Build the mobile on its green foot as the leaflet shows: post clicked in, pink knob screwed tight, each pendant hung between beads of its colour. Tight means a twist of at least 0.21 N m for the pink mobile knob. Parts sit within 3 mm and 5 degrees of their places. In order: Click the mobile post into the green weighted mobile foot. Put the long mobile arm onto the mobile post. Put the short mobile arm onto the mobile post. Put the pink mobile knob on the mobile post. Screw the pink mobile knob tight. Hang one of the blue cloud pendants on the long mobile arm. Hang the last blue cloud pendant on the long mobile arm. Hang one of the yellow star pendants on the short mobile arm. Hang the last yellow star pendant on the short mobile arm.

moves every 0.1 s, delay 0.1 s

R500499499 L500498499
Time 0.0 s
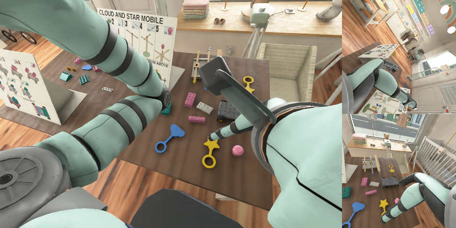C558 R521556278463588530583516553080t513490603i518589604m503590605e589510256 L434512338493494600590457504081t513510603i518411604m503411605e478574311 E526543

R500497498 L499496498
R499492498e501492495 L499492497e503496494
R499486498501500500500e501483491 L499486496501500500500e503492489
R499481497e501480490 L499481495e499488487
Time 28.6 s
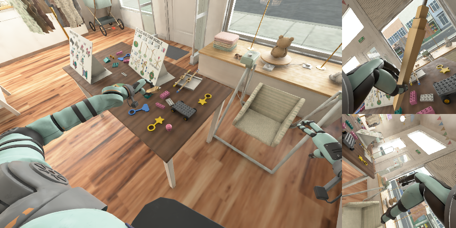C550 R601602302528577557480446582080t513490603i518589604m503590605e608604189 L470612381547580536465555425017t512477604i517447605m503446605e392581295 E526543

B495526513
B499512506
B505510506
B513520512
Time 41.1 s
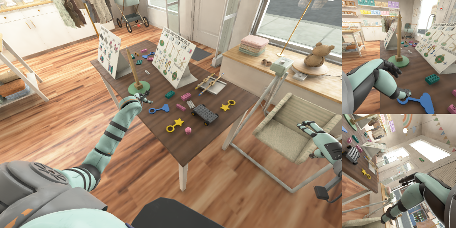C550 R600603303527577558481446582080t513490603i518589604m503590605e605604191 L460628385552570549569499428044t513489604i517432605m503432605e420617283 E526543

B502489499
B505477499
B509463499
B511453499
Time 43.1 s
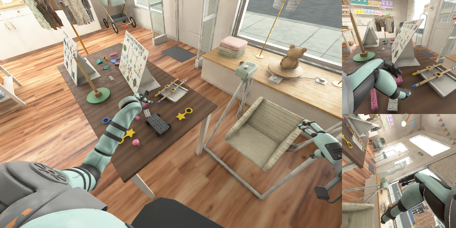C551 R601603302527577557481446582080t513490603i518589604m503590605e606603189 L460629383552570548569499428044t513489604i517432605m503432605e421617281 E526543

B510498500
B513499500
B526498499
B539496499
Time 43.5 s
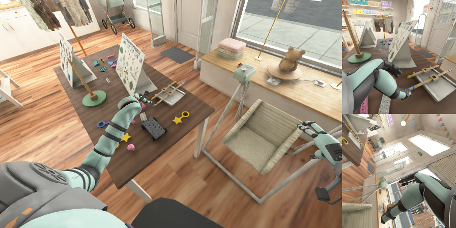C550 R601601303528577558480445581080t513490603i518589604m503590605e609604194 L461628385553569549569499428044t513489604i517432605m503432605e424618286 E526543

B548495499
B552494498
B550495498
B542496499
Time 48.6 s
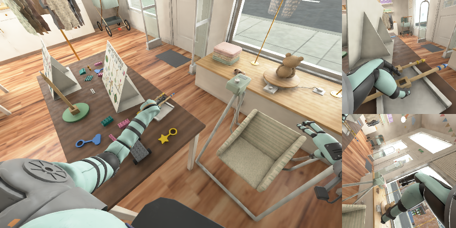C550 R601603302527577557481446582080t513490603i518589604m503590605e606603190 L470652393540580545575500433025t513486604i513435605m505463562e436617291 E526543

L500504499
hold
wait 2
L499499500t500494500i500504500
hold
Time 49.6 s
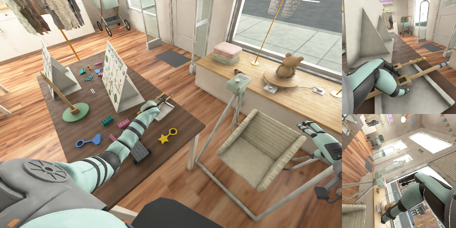C550 R601603302527577557481446582080t513490603i518589604m503590605e606604190 L470654393540580545575500433016t513480604i513440605m505463562e436616291 E526543

Lt500496500
Lt500500499i500499500
Lt500495499i500504499m500500499
Lt501490498i501510498m500500497
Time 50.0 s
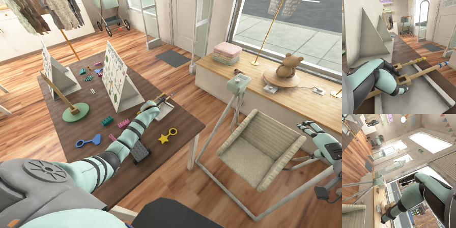C550 R601603302527577557481446582080t513490603i518589604m503590605e606604190 L469654394540580545575500433013t513478604i513441605m505463562e436616291 E526543

Lt501487497i502513497
Lm500500497
Lt501487497i501513497m500500497
hold
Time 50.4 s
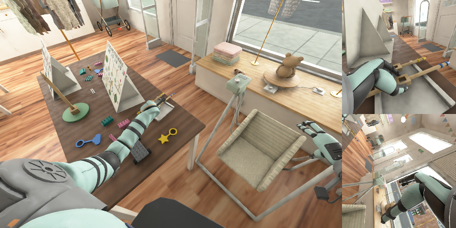C550 R601603302527577557481446582080t513490603i518589604m503590605e606604190 L469654394540580545575500433011t513476604i514443605m505463559e436616291 E526543

Lm500500497
L499497500t501487496
L499495500
L500492499m500500498
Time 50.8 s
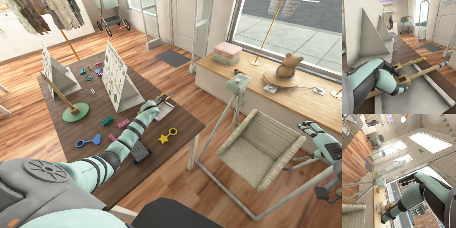C550 R601603302527577557481446582080t513490603i518589604m503590605e606604190 L469653394540580545575500433011t513476604i512443605m505463556e436616291 E526543

L500490499
L500485499
L499480498m500499499
L498475496500501500500
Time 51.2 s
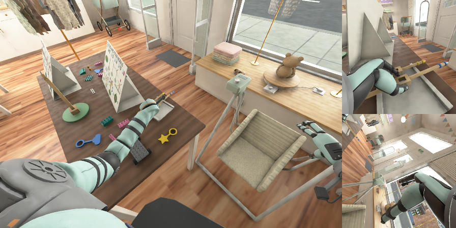C550 R601603302527577557481446582080t513490603i518589604m503590605e606603190 L469648394540580545575500433011t513476604i512443605m505463554e436616291 E526543

L498472491501502501500e492501497
L496473477504506504500e481504486
L494475465506511507500
L491477456507514509500
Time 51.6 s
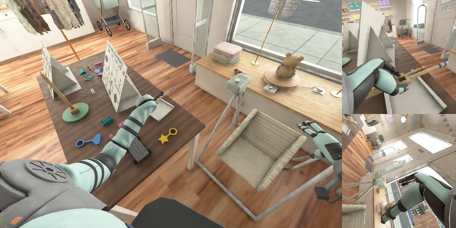C550 R601603302527577557481446582080t513490603i518589604m503590605e606603189 L468637386539580545570506429011t513476604i512443605m505462553e427618284 E526543

L491481452507514509500
L493486462506511507500e468497473
L496491475504508505500
L498496487502505502500
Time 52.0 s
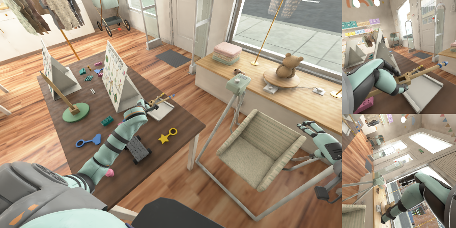C550 R601603303527577557481446582080t513490603i518589604m503590605e607604190 L465630369538580546554521419011t513476604i512443605m505462553e415618273 E526543

hold
hold
hold
B500500501
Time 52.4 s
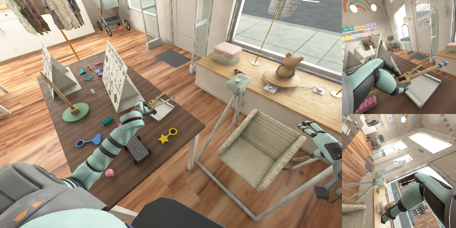C550 R601603303527577557481446582080t513490603i518589604m503590605e606604190 L464629367538580546552523417011t513476604i512443605m505462553e413618271 E526543

B497499510
B492497526
Lt500488496 B487495543
B483493555
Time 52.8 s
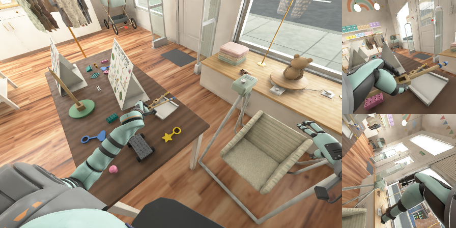C550 R601603302527577557481446582080t513490603i518589604m503590605e606603189 L464630366538580546552522417011t513476604i512443605m505462553e413617270 E526543

B481492560
B482493559
B484494552
B488495539
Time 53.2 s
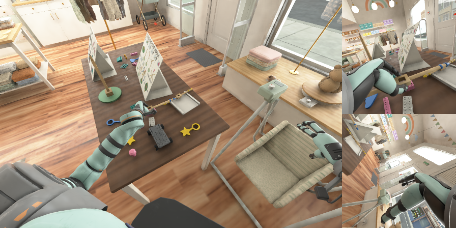C550 R601603303528577557481446582080t513490603i518589604m503590605e607604191 L465629367538580546552523417011t512476604i512443605m505462553e414618272 E526543

B493497522
B497500511
B497502517
B495504533
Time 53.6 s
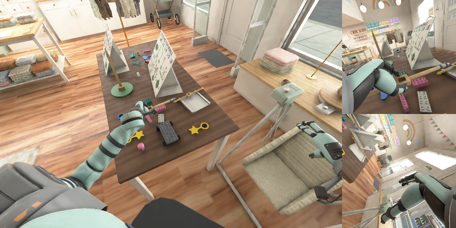C550 R601603303527577557481446582080t513490603i518589604m503590605e606603190 L464629367538580546552523417011t512476604i512443605m505462553e413618272 E526543

B492506548
B490507558
B490507561
B490507557
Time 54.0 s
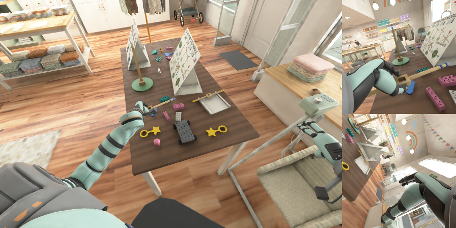C550 R601602302528577557480446582080t513490603i518589604m503590605e607604190 L465629367538580546552523417011t512476604i512443605m505462553e414618271 E526543

B492506549
B494504536
B497502518
B500503511
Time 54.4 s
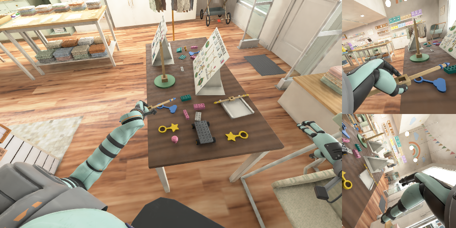C550 R601602303528577557481446582080t513490603i518589604m503590605e607604190 L465629367539580546552522417011t512476604i512443605m505462553e414618272 E526543

B502506521
B504511537
B506515550
B506517558
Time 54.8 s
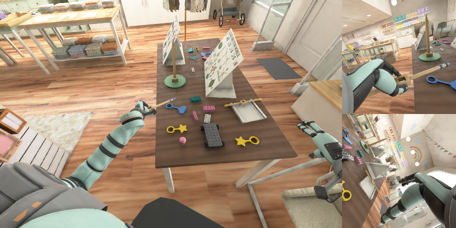C550 R601603303527577557481446582080t513490603i518589604m503590605e606604191 L464629368538580546552523417011t512476604i512443605m505462553e412618272 E526543

L498499500500500500500 B506517561
B505516555
B504513544
B503508528
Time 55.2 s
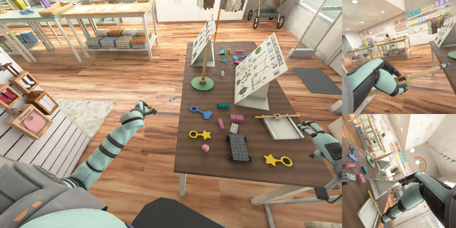C550 R601602302528577557480446582080t513490603i518589604m503590605e607603189 L465629367538580546552523417011t512476604i512443605m505462553e414618271 E526543

B502503513
B504504514
B509508528
B514512544
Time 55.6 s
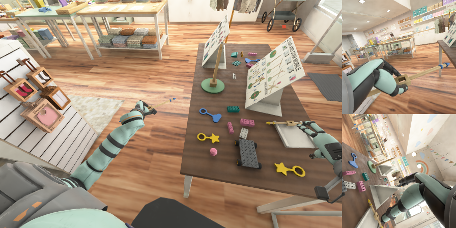C550 R601603303527577558481446582080t513490603i518589604m503590605e606604192 L464629368538580546551523418011t512476604i512443605m505462553e413618273 E526543

B517515556
B518517560
B517516558
B514514550
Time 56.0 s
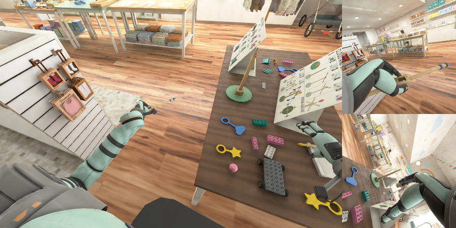C551 R601603302527577557481446582080t513490603i518589604m503590605e607603189 L464630367538580546552522417011t512476604i512443605m505462553e413617270 E526543

B510510537
B506504518
hold
hold
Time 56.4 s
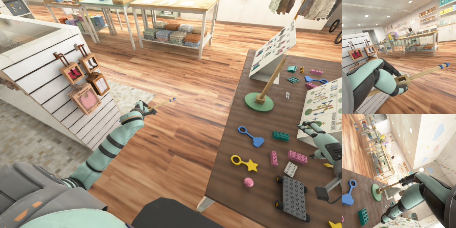C550 R601602302528577557481446582080t513490603i518589604m503590605e607603189 L465629367538580546552523417011t512476604i512443605m505462553e414618271 E526543

Lt502488497i503513496
hold
hold
hold
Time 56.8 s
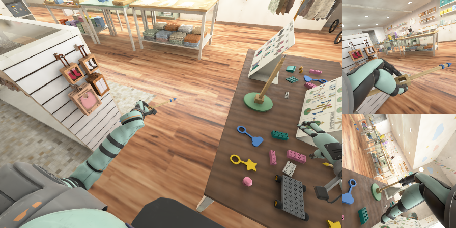C550 R601603303527577557481446582080t513490603i518589604m503590605e607603190 L465629367538580546552523417011t512477604i514444605m505462553e413618271 E526543

hold
hold
E489501
E464502
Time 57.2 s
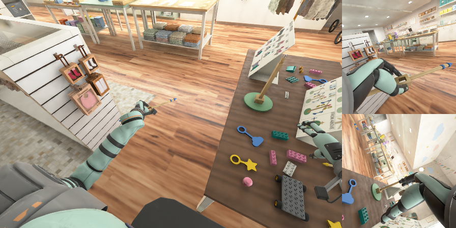C550 R600603304527577558480446582080t513490603i518589604m503590605e607603191 L463629367538580546552523418011t512477604i514444605m505462553e413618271 E526543

E430503
E399505
E378506
E371507
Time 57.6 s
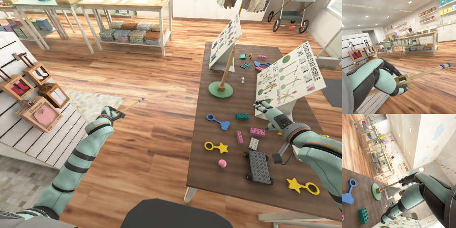C552 R566602336504577563451446569080t513490603i518589604m503590605e613603233 L415629344518580557579523443011t512477604i514444605m505462553e403617236 E504545

E380506
E403505
Lt503487497 E438503
hold
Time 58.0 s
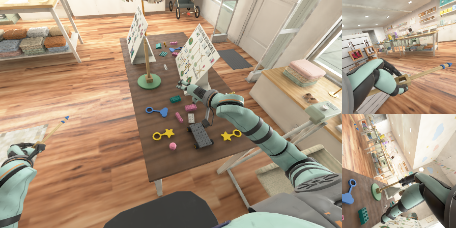C553 R512602354476577559426446540080t513490603i518589604m503590605e599603283 L373628295491580559596523483012t513477604i514444605m505462553e410617194 E478546

hold
hold
hold
hold
hold
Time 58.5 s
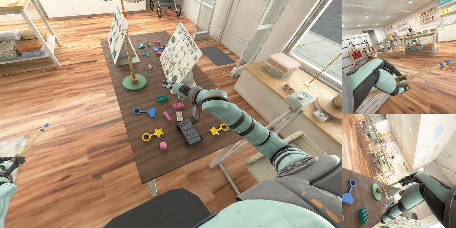C553 R507602355473577558424446537080t513490603i518589604m503590605e597603287 L370628290489580559597523487012t514477605i514444605m505462553e411617190 E475546

hold
Rm500497500
Ri498500500m500480498
Ri496500500m500457483
Ri496500500m501454463
Ri497500500m502472464
Rm501490478
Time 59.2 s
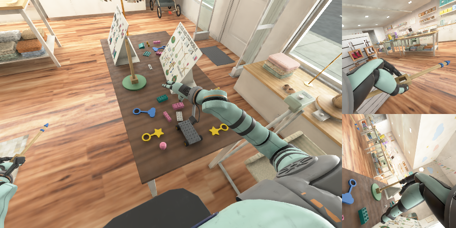C553 R507602355473577558424446537063t513490603i514589604m504541579e597603287 L370628290489580559597523487012t514477605i514444605m505462553e411617190 E475546

hold
Rm500499495
Rt500501500i500499500
R505501503500501499500t500507501i500494501
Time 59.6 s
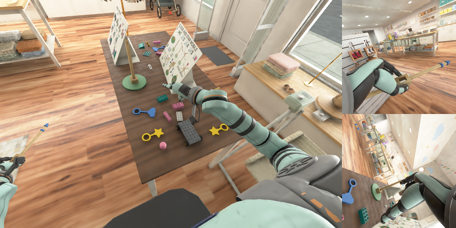C553 R507602355473577558424446537060t513490603i513589604m505537564e597603287 L370628290489580559597523487012t514477605i514444605m505462553e411617190 E475546

R510505509499503497500t500512501i500488501
R518511518498507494500t500515501i500485501
R527516526497509491500t500512500i500487500
R533519531496511490500t500512500i500489500
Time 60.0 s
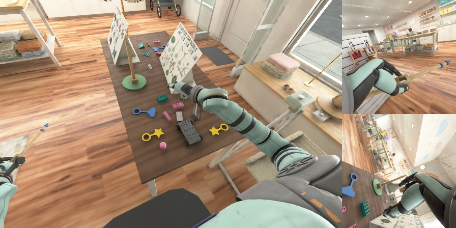C553 R513606361483580557424452544039t513503605i513574605m505537562e599600288 L370628290489580559597523487012t514477605i514444605m505462553e411617190 E475546

R535520534496512489500t500507500
R536521536496512489500t500501500i500499500
R537521536496512489500t500499500i500499500
R537522535497511489500t501511498i501488498m500500499
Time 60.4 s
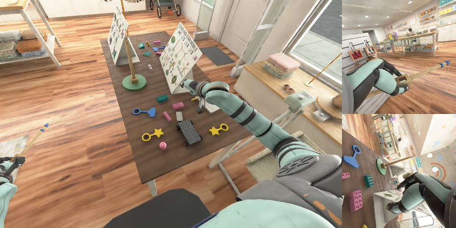C553 R529616377505585553426468559028t513510605i513567605m505537562e599597293 L370628290489580559597523487012t514477605i514444605m505462553e411617190 E475546

R537522535497511489500t500501500i500499500m501500500
R536522536496512489500t500503500i500498500
R536522536496512488500t499498501i499505501m500500501
R536522535497512488500
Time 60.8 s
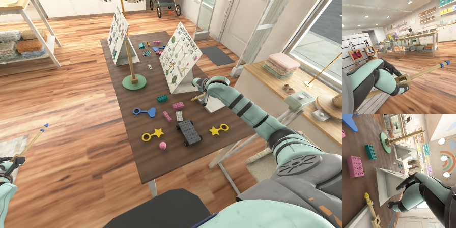C553 R544626391525585546433481571023t513514604i513563605m505537562e596595298 L370628290489580559597523487012t514477605i514444605m505462553e411617190 E475546

R535521534497512489500
R529521529497510490500
R522519522498508492500
R513515513499505495500
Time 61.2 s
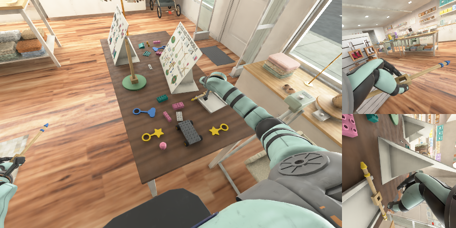C553 R562637407547581534445497583024t513514605i513565606m505537563e584593308 L370628290489580559597523487012t514477605i514444605m505462553e411617190 E475546

R505510505
R501504501500500499500
R500500499
hold
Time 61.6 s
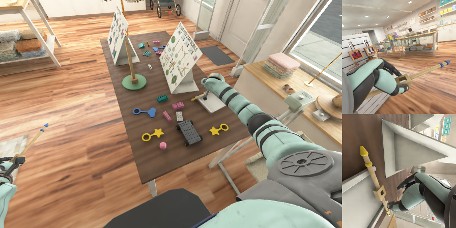C553 R564641409551580532447500585024t513514605i513565606m505537563e582593309 L370628290489580559597523487012t514477605i514444605m505462553e411617190 E475546

hold
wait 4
R499498499
hold
hold
